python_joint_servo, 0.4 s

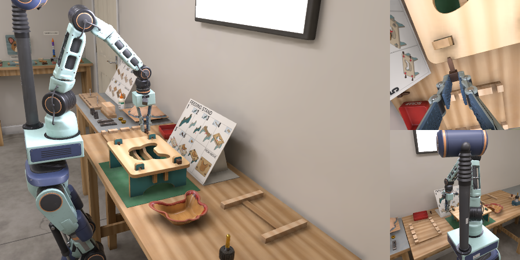R joints 35 14 38 126 -6 38 -85, 417 25 152, 8 9 -99, -100 -3 -8, 17. Torso joints 406. Base. Camera -117 -1569 768, 42 84 -35, 90 -44 4
arm.servo_j([0.605, 0.248, 0.667, 2.207, -0.111, 0.659, -1.477])
arm.gripper.move(0.017)
torso.move(0.406)
base.move(0.000, 0.000, 0.000)

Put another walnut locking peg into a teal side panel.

arm.servo_j([0.624, 0.278, 0.650, 2.172, -0.127, 0.703, -1.509])
arm.gripper.move(0.000)
